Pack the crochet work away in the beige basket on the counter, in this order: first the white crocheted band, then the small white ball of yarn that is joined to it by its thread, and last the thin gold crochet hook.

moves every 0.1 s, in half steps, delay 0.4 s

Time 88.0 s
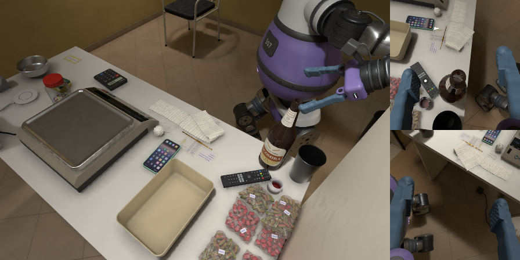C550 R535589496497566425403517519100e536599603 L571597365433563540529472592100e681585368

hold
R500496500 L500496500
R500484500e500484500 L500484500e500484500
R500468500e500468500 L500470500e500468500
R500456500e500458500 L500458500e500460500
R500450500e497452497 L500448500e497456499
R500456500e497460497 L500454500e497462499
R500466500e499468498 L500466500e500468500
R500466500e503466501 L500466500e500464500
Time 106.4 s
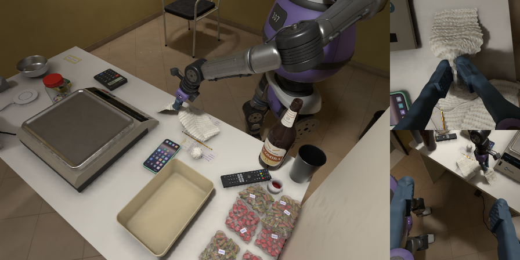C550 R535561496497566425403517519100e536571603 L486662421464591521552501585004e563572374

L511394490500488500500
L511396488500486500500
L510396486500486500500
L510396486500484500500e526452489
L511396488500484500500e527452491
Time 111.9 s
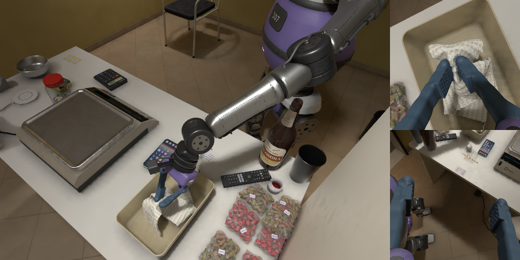C550 R535561496497566425403517519100e536571603 L482656315459582461431500573004e570577369

L508518510503500497500
hold
L500500500
hold
hold
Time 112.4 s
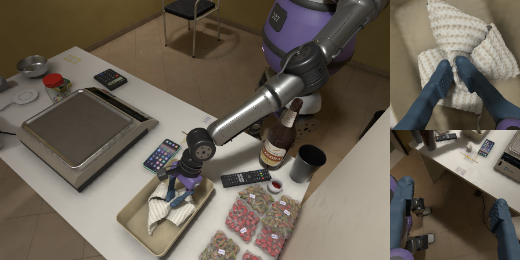C550 R535561496497566425403517519100e536571603 L487672323464587466431500573008e570585372

hold
hold
hold
L504484505e508470480
L510464511
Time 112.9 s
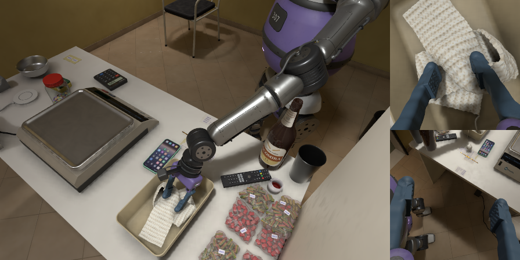C550 R535561496497566425403517519100e536571603 L487673323464587466431500573040e570585372

L523442518
L532426532502502499524
L534438556501512497500
L534460583503522495500e552458461
L531484599503528495500e545478472
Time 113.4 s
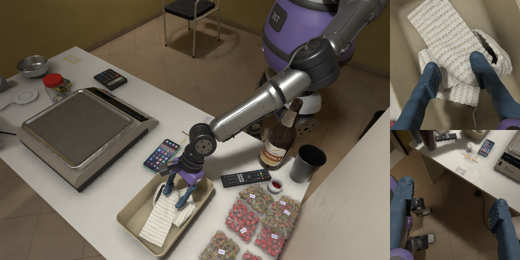C550 R535561496497566425403517519100e536571603 L489667325464587466431500573040e572579368

L526498603503532495500e530488483
L526506607503534495500
L524510608504534494500
L522528596504530494500
L518546578503524495500
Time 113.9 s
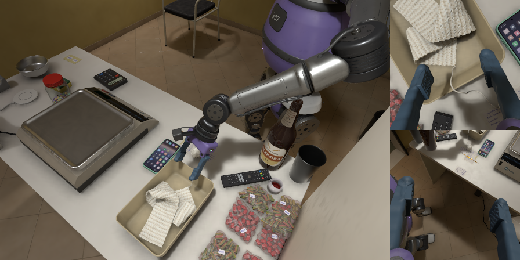C550 R535561496497566425403517519100e536571603 L497655345461588474445500584064e585564355

L512550547501516497500
L503542516e484514510
L501524502
hold
L500500500
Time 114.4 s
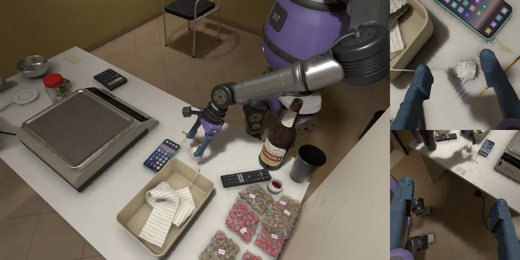C550 R535561496497566425403517519100e536571603 L503663370459590487469500595064e587565355

L500500500
L500502500500500500492
L500510500
L501520502
L501538502
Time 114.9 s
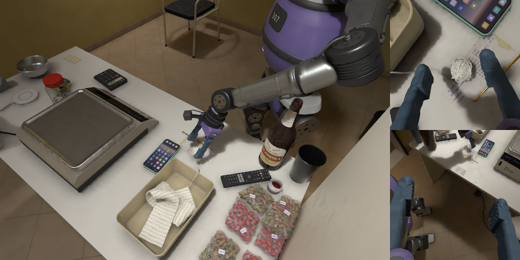C550 R535561496497566425403517519100e536571603 L503667371459590487471500596064e584567356

L501552502
L503548501
L501532502
L501516502
hold
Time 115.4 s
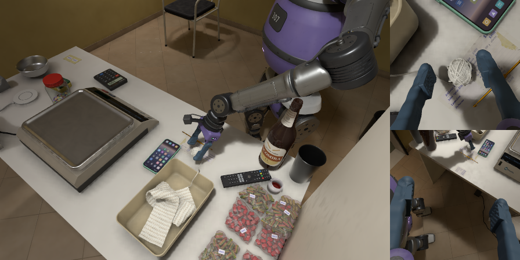C550 R535561496497566425403517519100e536571603 L503673371459590488471500596056e583570357

L500500500
L500500500500500500471
hold
hold
hold
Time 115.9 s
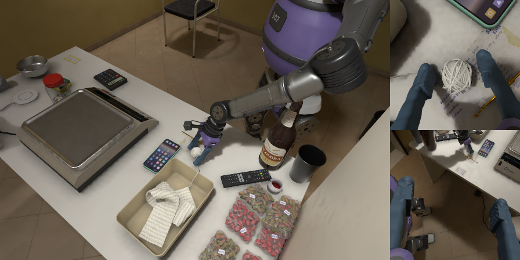C550 R535561496497566425403517519100e536571603 L504679372459590487471500596056e581575359

hold
hold
hold
hold
hold
